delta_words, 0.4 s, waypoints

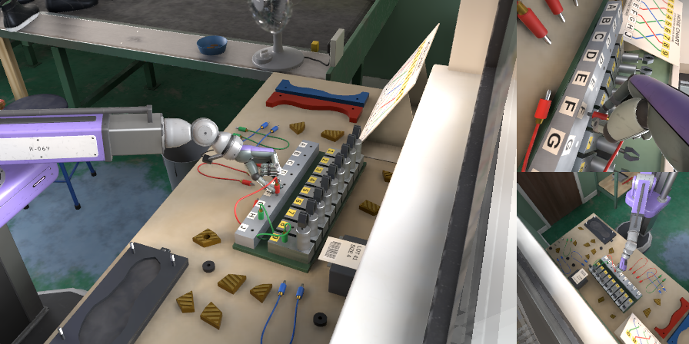R 1 888 1086, 44 66 -61, 78 5 63, 0, tips 18 42 122, 15 66 123, 7 33 72, -8 29 65, -17 31 58. Base. Camera 962, -3 61 79, 100 4 0

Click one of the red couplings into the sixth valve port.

R left 1 down 5 near 1 open 1t501511495i501492499m500500500r500500498l501500502 B500500500
